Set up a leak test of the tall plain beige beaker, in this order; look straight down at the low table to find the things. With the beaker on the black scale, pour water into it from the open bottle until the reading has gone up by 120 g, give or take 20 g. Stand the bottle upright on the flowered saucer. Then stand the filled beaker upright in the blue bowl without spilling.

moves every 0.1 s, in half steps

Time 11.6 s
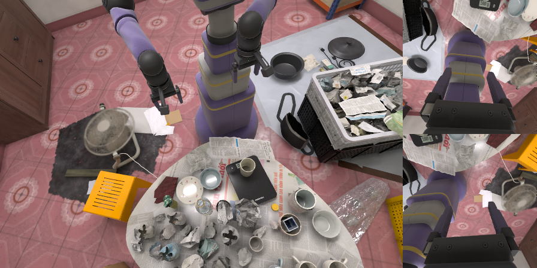C562 R456632349500600500406500467068e432569397 L522628369500600500406500467068e544582421

R501498502 L501498502500500500496
R501496496498500499500 L515488487500504500500
R502492487493498496500 L536470467500508500493
R506488471485494492500 L554456451500512500500
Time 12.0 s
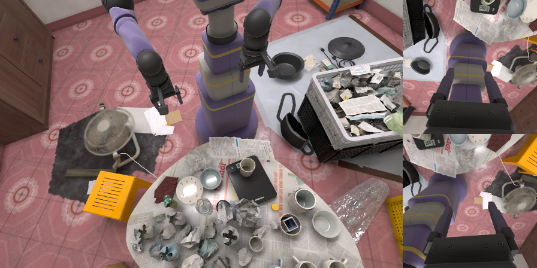C562 R456631348502600498406501466068e431569397 L525624365500600500405500470058e546582417

R509482454478492490500 L562448442500514500494
R510478443473492485500 L565446437500514500500
R511476436470492484500 L567444437498514501495
R510474435470490482500 L567444437498514501500
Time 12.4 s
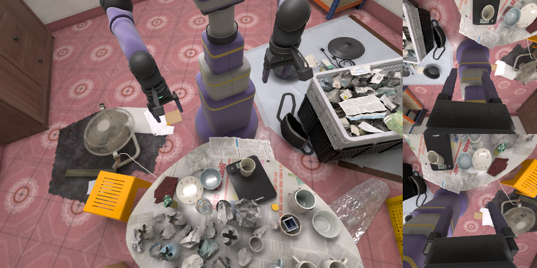C562 R458627333515596477409504459068e431568395 L541611349499600500402499482047e553577405

R511472436468490482500 L566444439499516498494
R510470435468490482500 L566444439499516498500
R512470434468490482500 L567444437498514499495
R512470434468492482500 L564446440498514499500
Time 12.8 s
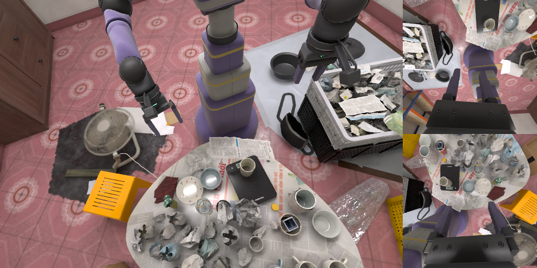C562 R461621318530585457413505451068e431568392 L556599335500600500400500493036e561567391

R511470436468492482500 L561450445500514500500
R511470436468490482500 L549458454500510500500
R511470436468490482500 L533470471498506499500
R511468438468490482500 L519484486498504499500
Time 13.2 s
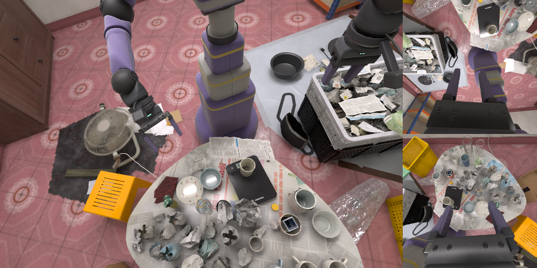C562 R463615305542570443417505444068e433568386 L565592326499600500400499500036e565556382

R511468438468490482500 L508494498499502498503
R512470440470492484500
R511472445473492485500
R508476456476492488500 L501500504498498501495
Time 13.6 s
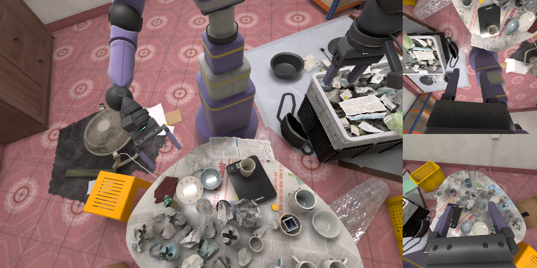C562 R465609290556548432422501437068e440569377 L566591325500600500400500501039e565555381

R507482473483496491500
R507488488490498495500 L502498506500500500500
L500498506
hold
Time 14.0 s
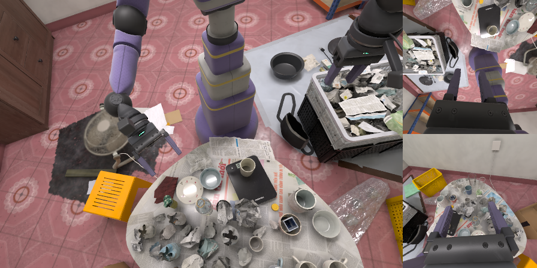C562 R465607286558542431424500436068e444569373 L566591326500600500400500501034e565555381

hold
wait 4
R502496506 L502498506
R502494508
L502498506
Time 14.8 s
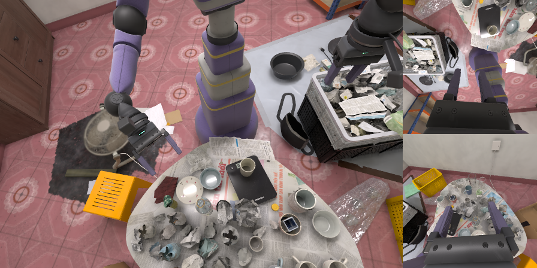C562 R466607287558542430423500436068e444570374 L566591326500600500400500501034e565555381

hold
hold
hold
R503500503 L499500504
R501504504e508508493 L499506504e501504496
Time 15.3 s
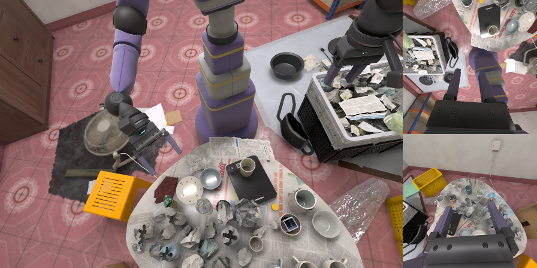C562 R466607287558542431423500436068e444570374 L566591326500600500400500501034e565555381

R501512504e507518494 L501514504e501512496
R501520504e507524494 L501520504e500520494
R501524504e507530494 L501526504e498526494
R501530504e505536494 L501534504e500534494
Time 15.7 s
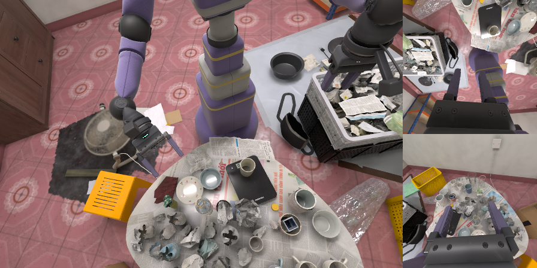C562 R466613287558542431423500436068e445575374 L566597326500600500400500501034e565561381

R501538504e506540492 L499538504e500538494
R501544502e510542491 L501542504e501540496
R501548502e511542488 L501550504e499542496
R501544504e508542491 L502548506e499542496
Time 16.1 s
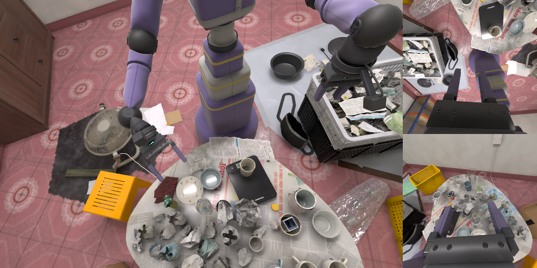C562 R466624287558542431423500436068e446585373 L566608326500600500400500501034e566571381

R501536504e505540494 L500538506e500540494
R501534504e503540495 L501534504e500538494
R501534504e503540495 L501538504e502538491
R501536504502500499500e502540493 L501538504e502538493
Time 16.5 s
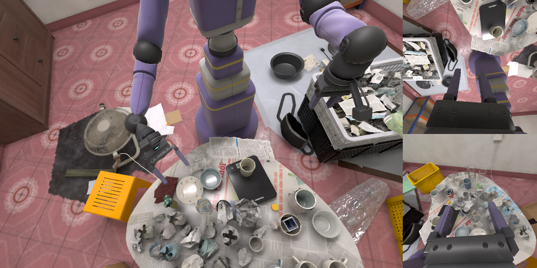C562 R466631287558542431423500436068e447594374 L566615326500600500400500501034e566581381

R503536503e502540493 L501536504e502538493
R502536501e503540495 L501538504e502538493
R501536502e503542495 L501538504e504538493
R501538504e503542495 L499540504e504538493
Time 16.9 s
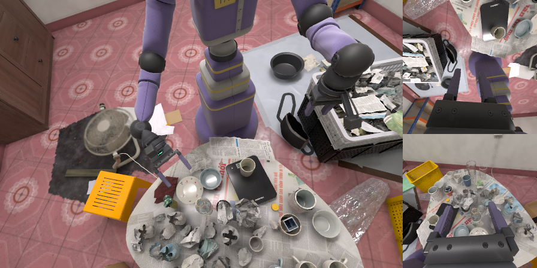C562 R466641287558543431423501436068e447603374 L566625326500600500400500501034e568591381

R501538504e503542495 L499538504e504538493
R501534502e503542495 L501536504501500502500e506538492
R501538504e503542495 L501540502e506538492
R501540504e503542495 L501540502500500500500e507538494
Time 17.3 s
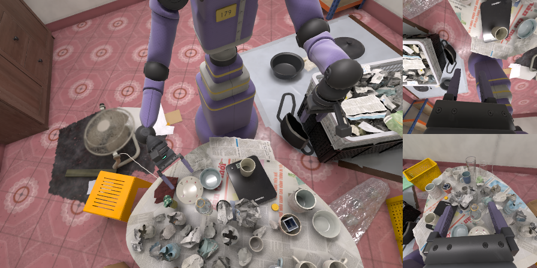C562 R466649287558543431424501436068e446613374 L566633326499600500400499501034e569600380

R501536502e503542495 L501538504e507540494
R501534502e501542496 L501536504e505540494
R501540504e503542495 L501540504e505542494
R501540504e503542495 L501542504e504542493
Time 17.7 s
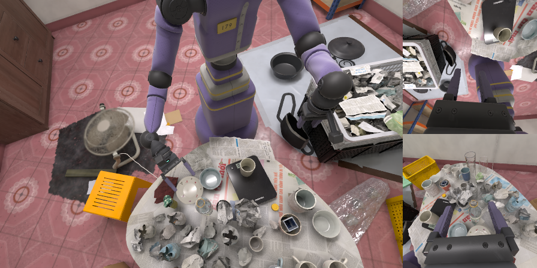C562 R466660287558543431424501436068e446623374 L566644326500600500400500501034e571610380

R501536502e503542495 L501538502e502542493
R501534502e503542495 L501536502e504540493
R502538501e503542495 L499540502e505540494
R501538504e503542495 L499540502e505542494
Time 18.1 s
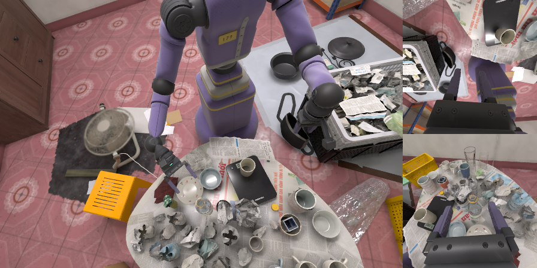C562 R466668287558543431424501436068e446632374 L566653326500600500400500501034e572620380

R501538502e503542495 L501540504e507540494
R501536502e503542495 L501538504e508538493
R501538502e503542495 L501538502e510538493
R501540504e503542495 L501538502e510538493
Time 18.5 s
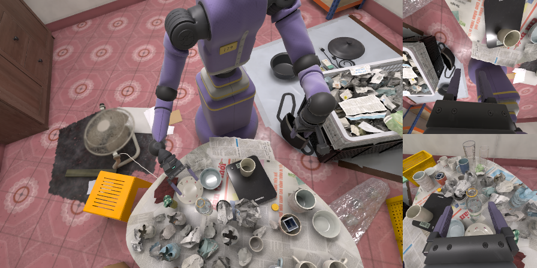C562 R466678287558543431424501436068e447642374 L566661326500600500400500501034e574630379

R501534502e501542498 L501536504e510538493
R501536502e501542496 L501538504e510538493
R501538502e501542496 L501540502e510538493
R501538502e503542495 L501538502e510538493
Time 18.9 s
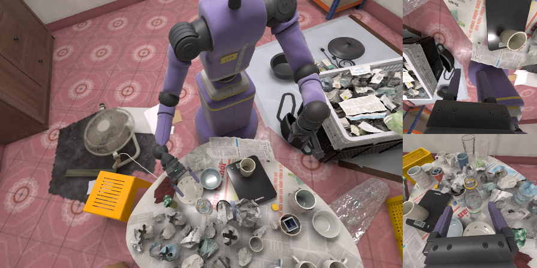C562 R466686287558543431424500436068e446651374 L566670326500600500400500501034e577639378

R501538502e503542497 L501538502e510538493
R501536502e503542497 L501540502e510538493
R501536502e503542497 L501540504e510538493
R502536501e503542495 L499538504e510538493
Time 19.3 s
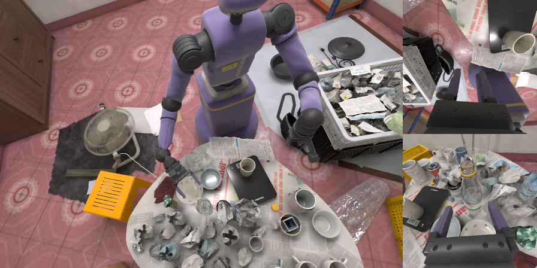C562 R466694287558543431423501436068e447660374 L566678326500600500400500501034e580648378

R502536501e501542496 L501536502e510538493
R501532502e499542498 L501532502e510538491
R501526502498500501500e498542499 L501528502e509538489
R501520502e499534498 L501520502e510528491
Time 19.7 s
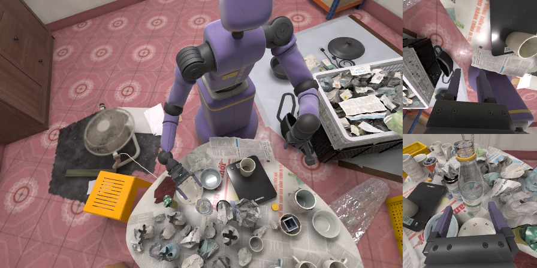C562 R466702287558543431423500436068e446670375 L566686326500600500400500501034e582657376

R501512502e503522495 L501514502e508514493
R501506502e505510494 L501508502e507502496
Le506496498
hold
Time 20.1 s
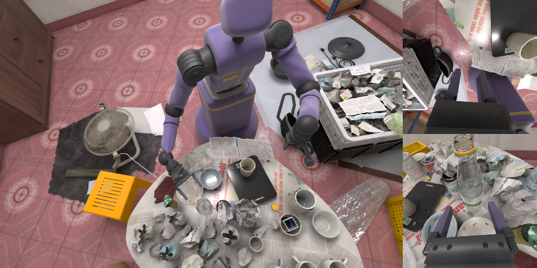C562 R466704287558542431424500436068e446673375 L566688326500600500400500501034e585658376

hold
R507502494
R512506484
R519512473
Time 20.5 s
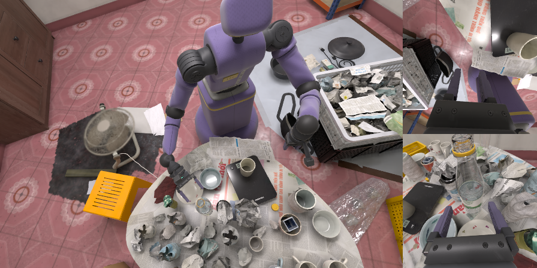C562 R467704285558542431424500435068e447673373 L566688326500600500400500501034e585658376

R523516464
R529520462
R531520464
R528518469
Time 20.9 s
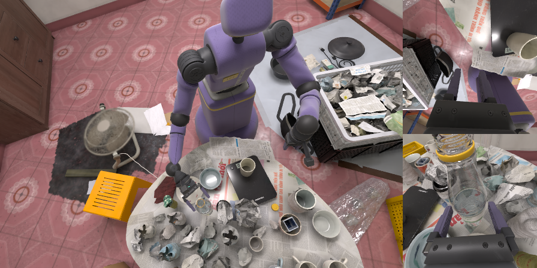C562 R474710276559542431424500435068e453673363 L566688326500600500400500501034e585658376

R524516474
R518510482
R512504490500500500460
R505502496500500500460
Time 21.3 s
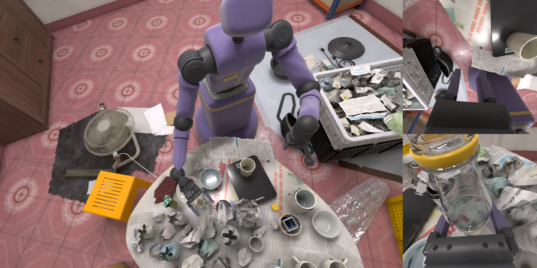C562 R477712272559542431424500435068e457672357 L566688326500600500400500501034e585658376

R504500499500500500460
R502498501500500500460
R501498502500500500490
R501498502500500500490
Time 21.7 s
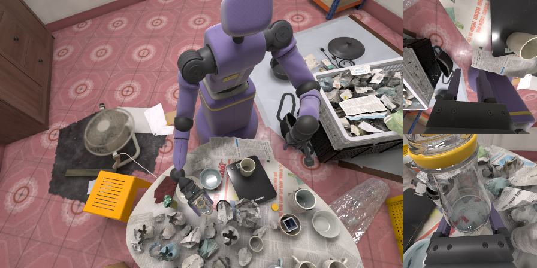C562 R477712271559542431424500435060e458672356 L566688326500600500400500501034e585658376

R501498502500500500490
hold
hold
hold
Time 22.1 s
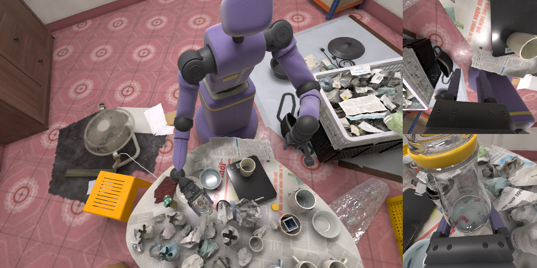C562 R477712271559542431424500435060e458672356 L566688326500600500400500501034e585658376

hold
hold
Re494498495
Re482492495
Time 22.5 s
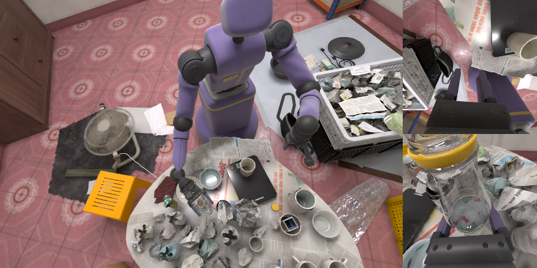C562 R477712271559542431424500435060e457672356 L566688326500600500400500501034e585659376

Re475486493
Re474482491
R501498502501500502500e476480488
Re480480487
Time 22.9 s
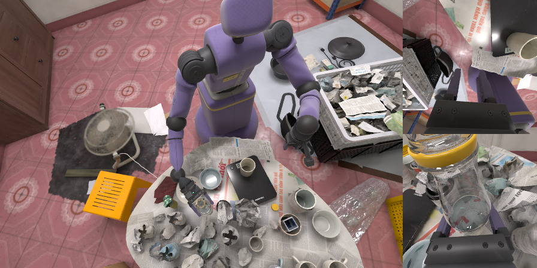C562 R478712271559542431424500435060e451668355 L566688326500600500400500501034e585659376

R499496504e482482489
R498486507501502502500e479484498
R497472511499502504500e469484509
R497450524493502506500e447474524
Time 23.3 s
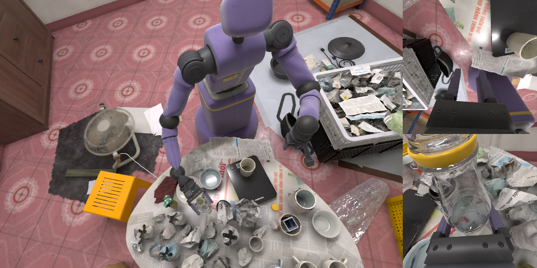C562 R477709273557543430423498436060e444665356 L566688326500600500400500501034e585658376

R498436536491504511500e428454525
R510438541488504516500
R520444540484502517500e447408474
R519460536483502522500e473422464
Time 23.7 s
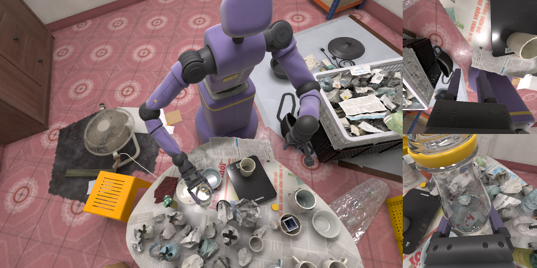C562 R479697281549542424422482440060e429648357 L566688326500600500400500501034e585659376

R517478530484502530500
R522486525483500534500
R524490524483500534500
R526490524482500532500
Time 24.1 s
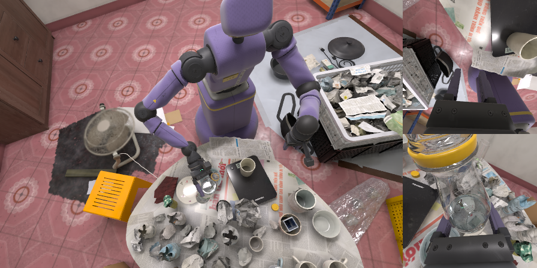C562 R483695286538543419428459444060e428642353 L566688326500600500400500501034e585658376

R528488523482500532500
R528488523482498532500
R528488523482498530500
R526496524482500532500
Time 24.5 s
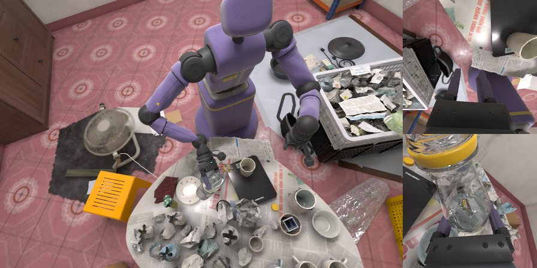C562 R489693292527540412443433452060e430645352 L566688326500600500400500501034e585658376

R523504520482500532500
R520512517482500532500
R517522516485502534500
R515528514485502534500
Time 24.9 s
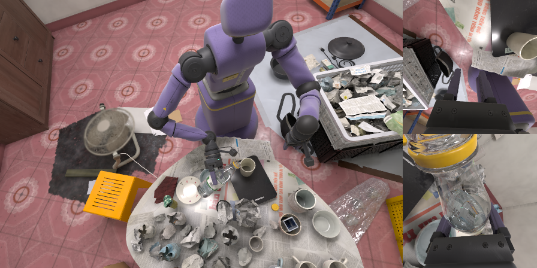C562 R493697296516534407463415462060e436653351 L566688326500600500400500501034e585658376

R515532514485502534500
R513530515486502531500
R512526513488502529500
R510520512490502524500
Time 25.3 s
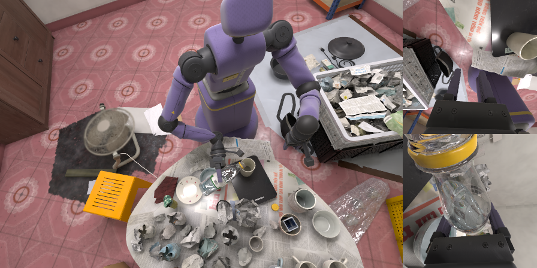C562 R496704298508527404483405472060e444661352 L566688326500600500400500501034e585658376

R507512508492502515500
R504504505496500507500
hold
hold
